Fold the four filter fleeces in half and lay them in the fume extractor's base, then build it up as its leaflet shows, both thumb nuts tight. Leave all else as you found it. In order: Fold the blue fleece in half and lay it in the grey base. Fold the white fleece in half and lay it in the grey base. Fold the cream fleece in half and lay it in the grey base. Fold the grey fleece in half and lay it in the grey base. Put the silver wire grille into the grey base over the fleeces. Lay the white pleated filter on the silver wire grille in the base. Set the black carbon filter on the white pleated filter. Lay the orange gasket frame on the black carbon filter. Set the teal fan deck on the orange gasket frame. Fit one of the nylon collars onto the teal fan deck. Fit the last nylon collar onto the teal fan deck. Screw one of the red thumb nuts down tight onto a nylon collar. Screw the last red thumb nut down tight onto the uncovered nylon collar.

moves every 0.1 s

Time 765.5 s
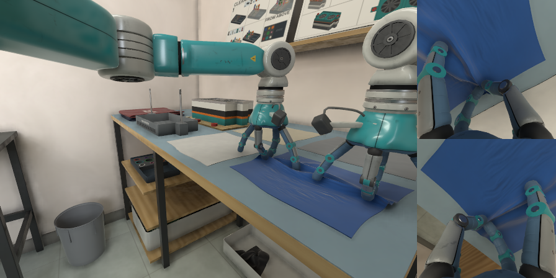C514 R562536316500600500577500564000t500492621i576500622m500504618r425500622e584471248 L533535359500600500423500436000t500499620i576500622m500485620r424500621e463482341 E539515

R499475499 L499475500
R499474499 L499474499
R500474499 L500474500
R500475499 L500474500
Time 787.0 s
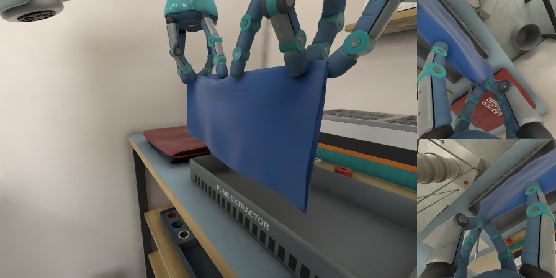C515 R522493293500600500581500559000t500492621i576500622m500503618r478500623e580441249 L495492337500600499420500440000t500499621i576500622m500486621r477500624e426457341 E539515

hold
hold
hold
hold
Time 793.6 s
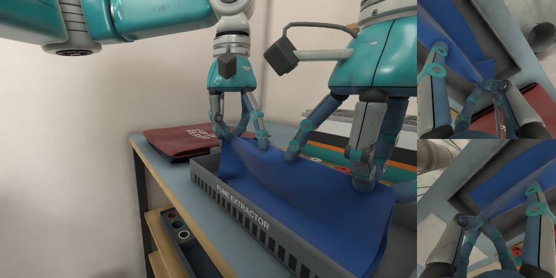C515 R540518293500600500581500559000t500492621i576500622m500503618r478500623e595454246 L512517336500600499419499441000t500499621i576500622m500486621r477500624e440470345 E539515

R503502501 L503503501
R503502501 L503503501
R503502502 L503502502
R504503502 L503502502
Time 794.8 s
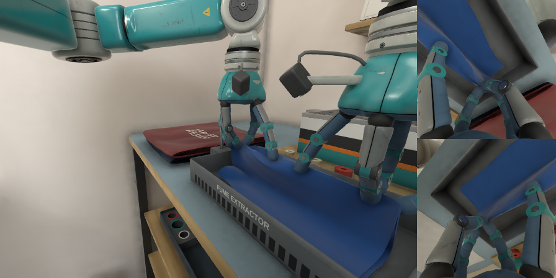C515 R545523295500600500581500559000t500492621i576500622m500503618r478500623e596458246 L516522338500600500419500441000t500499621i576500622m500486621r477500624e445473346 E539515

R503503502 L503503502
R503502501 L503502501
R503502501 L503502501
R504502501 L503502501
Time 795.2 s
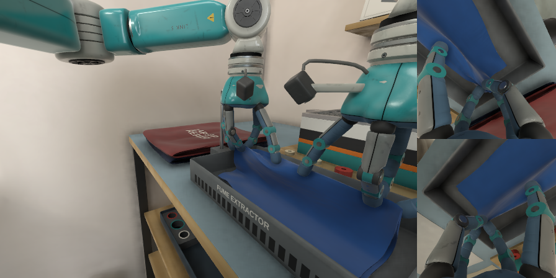C515 R546525296500600500581500559000t500492621i576500622m500503618r478500623e597459246 L518524339500600500419500441000t500499621i576500622m500486621r477500624e446474346 E539515

R503502502 L503502502
R503502502 L503502502
R503503501 L503503501
R503503501 L503503501
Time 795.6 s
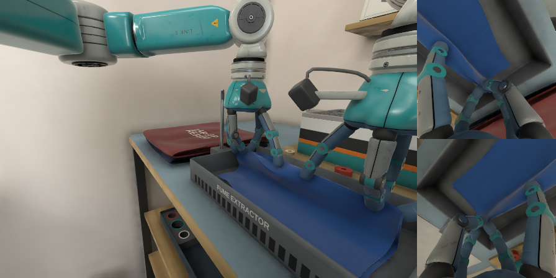C515 R548527297500600500581500559000t500492621i576500622m500503618r478500623e597460245 L519525340500600500419500441000t500499621i576500622m500486621r477500624e447475346 E539515

R504502502 L503502502
R503502502 L503502502
R503502501 L503502501
R503503501 L503502501
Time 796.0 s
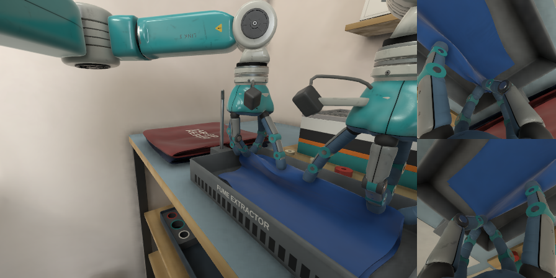C515 R549528298500600500581500559000t500492621i576500622m500503618r478500623e598461245 L521527341500600500419500441000t500499621i576500622m500486621r477500624e449476345 E539515

R503502502 L503502502
R503502502 L503502502
R503502501 L503502501
R504503501 L504502501
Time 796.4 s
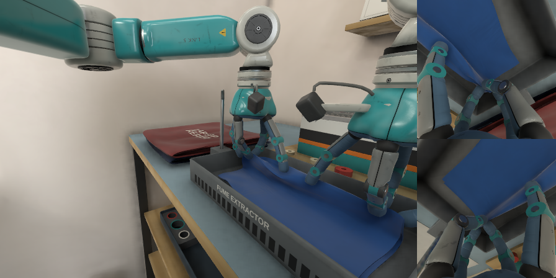C515 R551530299500600500581500559000t500492621i576500622m500503618r478500623e598463245 L523529342500600500419500441000t500499621i576500622m500486621r477500624e450477345 E539515

R504503501 L504503501
R503503502 L503503502
R503502502 L503502502
R503502501 L503502502
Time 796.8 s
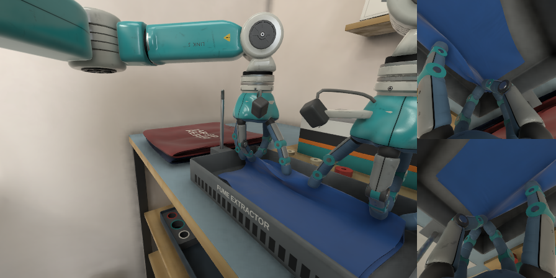C515 R553531300500600500581500559000t500492621i576500622m500503618r478500623e598464245 L524530343500600500419500441000t500499621i576500622m500486621r477500624e452478345 E539515

R504502501 L503502501
R504502502 L503502501
R502501501 L502501501r502500499
hold
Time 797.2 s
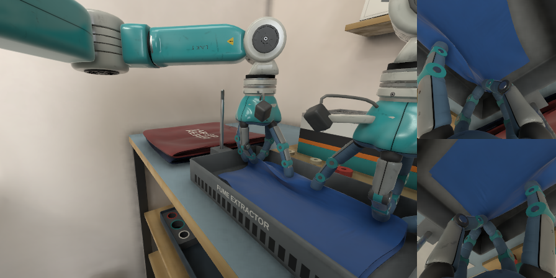C515 R554533301500600500581500559000t500492621i576500622m500503618r478500623e599465245 L526531344500600500419500441000t500499621i576500622m500486621r478500623e453479345 E539515

Lr502500499
hold
Lt500487489m500520489
Lt500511502m500491502r501500499
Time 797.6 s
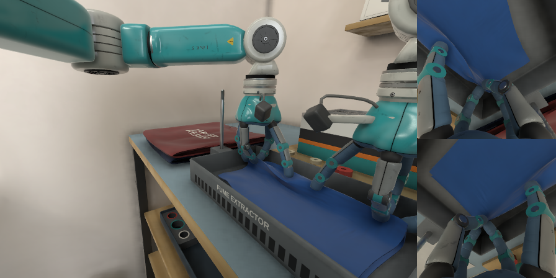C515 R554533301500600500581500559000t500492621i576500622m500503618r478500623e599465245 L526531344500600500419500441000t500500621i576500622m500486621r479500623e453479345 E539515

hold
Lt500511502m500490503r499500500
Lt500511501
Lt500511501
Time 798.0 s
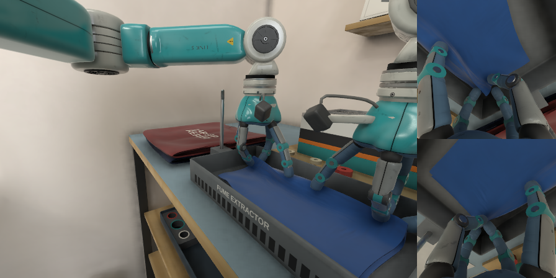C515 R554533301500600500581500559000t500492621i576500622m500503618r478500623e599465245 L526531344500600500419500441022t500513623i576500622m500477623r480500622e453479345 E539515

Lt500508500r498500502
Lt500505501r497500502
Lt500502500r496500503
hold
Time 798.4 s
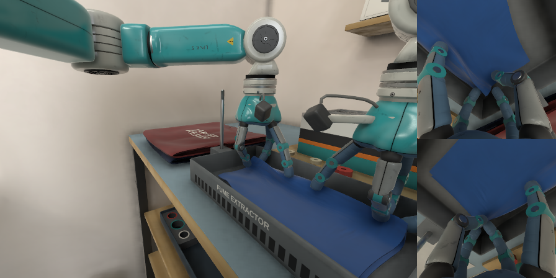C515 R554533301500600500581500559000t500492621i576500622m500503618r478500623e599465245 L526531344500600500419500441029t500519623i576500622m500477623r478500624e453479345 E539515

Lr497500501
Lr498500499
Lr498500498
Rt500513491m500485490
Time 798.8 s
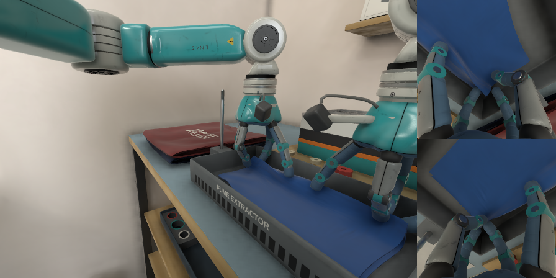C515 R554533301500600500581500559000t500492621i576500622m500503618r478500623e599465245 L526531344500600500419500441029t500520623i576500622m500477623r478500623e453479345 E539515

Rt500489501m500509503 Lr498500498
hold
Rt500488501 Lr497500501
Rt500486502m500510503 Lr497500503
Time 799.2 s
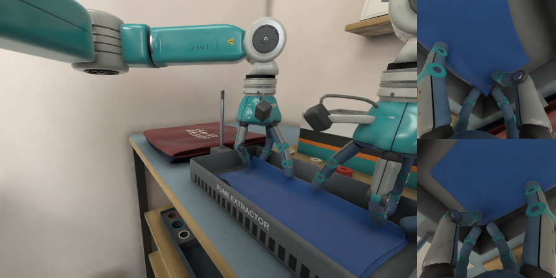C515 R554533301500600500581500559016t500481622i576500622m500510621r478500623e599465245 L526531344500600500419500441029t500520623i576500622m500477623r479500622e453479345 E539515

Rm500509502 Lr499500502
Rm500507502 Lr501500502
Lr500500502
Rm500506502 Lr500500502
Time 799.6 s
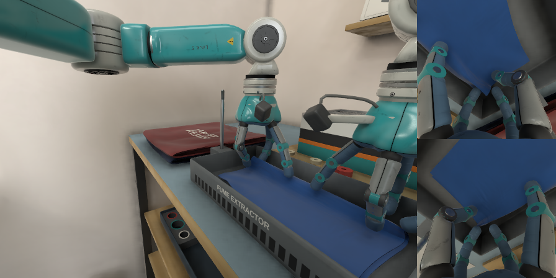C515 R554533301500600500581500559030t500472623i576500622m500515622r478500623e599465245 L526531344500600500419500441029t500520623i576500622m500477623r479500624e453479345 E539515

R500499500m500509503 Lr499500500
Rm500511504 Lr500500499
Rm500513504
Rm500513503 Lr500500499
